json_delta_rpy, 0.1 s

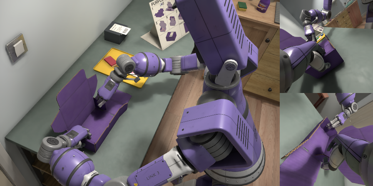R 493 -61 71, 34 -5 -94, 16 99 0, 14, tips 18 26 107, 17 68 107, 6 43 75, -10 40 66. L 484 155 47, -3 -26 -96, 18 95 -26, 8, tips 16 -38 123, 23 -61 125, 6 -60 124, -10 -43 55. Base. Camera 154 612 994, 16 -64 -75, -94 -33 8

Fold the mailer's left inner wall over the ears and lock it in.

{"right": {"position": {"x": 2.0, "y": -0.6, "z": -6.2}, "rotation": {"roll": 0.0, "pitch": 0.0, "yaw": 0.3}, "grip": 0.11, "middle": {"middle_x": 0.0, "middle_y": 0.0, "middle_z": -1.1}}, "left": {"grip": 0.00}}
